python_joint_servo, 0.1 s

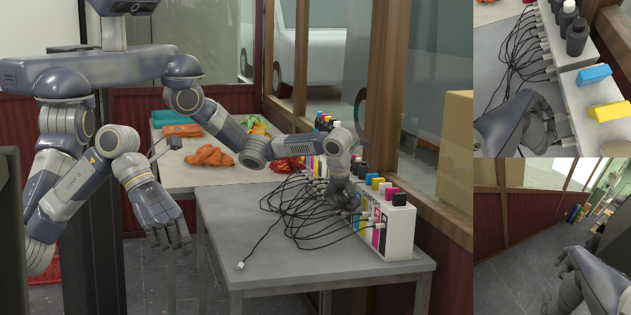R joints 65 45 -56 124 35 -102 50, 446 -270 234, 11 24 -97, 91 -42 0, 36, tips 15 12 111, 15 82 113, 7 44 74, -10 40 66, -21 39 60. L joints 52 52 -58 73 26 -104 155, 529 434 91, 54 -1 -84, 73 -49 47, 0, tips 15 -39 106, 19 -53 108, 7 -45 62, -10 -43 56, -22 -42 51. Torso joints 607. Base. Camera 1071 -1014 692, -53 80 -28, 83 55 0
right.servo_j([1.128, 0.780, -0.984, 2.170, 0.603, -1.779, 0.864])
right.gripper.move(0.036)
right.move_thumb(0.015, 0.012, 0.111)
right.move_index(0.015, 0.082, 0.113)
right.move_middle(0.007, 0.044, 0.074)
right.move_ring(-0.010, 0.040, 0.066)
right.move_little(-0.021, 0.039, 0.060)
left.servo_j([0.916, 0.910, -1.014, 1.277, 0.461, -1.815, 2.707])
left.gripper.move(0.000)
left.move_thumb(0.015, -0.039, 0.106)
left.move_index(0.019, -0.053, 0.108)
left.move_middle(0.007, -0.045, 0.062)
left.move_ring(-0.010, -0.043, 0.056)
left.move_little(-0.022, -0.042, 0.051)
torso.move(0.607)
base.move(0.000, 0.000, 0.000)

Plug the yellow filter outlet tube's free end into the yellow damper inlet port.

right.servo_j([1.126, 0.780, -0.985, 2.169, 0.601, -1.778, 0.866])
right.move_middle(0.006, 0.043, 0.074)
left.servo_j([0.912, 0.921, -1.010, 1.263, 0.456, -1.803, 2.701])
left.move_thumb(0.022, -0.063, 0.087)
left.move_index(0.025, -0.028, 0.088)
